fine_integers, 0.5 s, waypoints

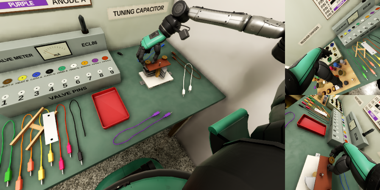R 506 -288 902, -2 -1 -100, 32 95 -1, 29, tips 14 25 124, 24 69 125, 6 69 125, -10 40 65, -21 39 59. L 320 378 1071, 0 0 -100, -100 0 0, 96, tips 15 12 123, 21 -106 124, 4 -106 125, -13 -107 122, -28 -104 102. Base. Head -28 47. Camera 134 -37 1260, 49 -32 -81, -46 -89 7
50597,-28803,90157,-5088,-30855,181,2879,1447,2512,12438,2356,6871,12518,603,6912,12545,-1012,4029,6481,-2129,3881,5921,31962,37771,107114,22216,-22195,-1,9600,1510,1202,12308,2107,-10567,12423,401,-10621,12530,-1251,-10690,12154,-2811,-10438,10221,0,0,0,-4814,8199

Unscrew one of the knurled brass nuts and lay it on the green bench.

50521,-28581,90263,-18009,-25672,-49,2886,1472,2541,12446,2382,6897,12493,602,6917,12541,-1013,4029,6625,-2077,3902,5861,32021,37793,107066,22225,-22196,-2,9600,1510,1202,12308,2107,-10567,12423,401,-10620,12530,-1251,-10690,12154,-2811,-10438,10221,22,-21,4,-4812,8197
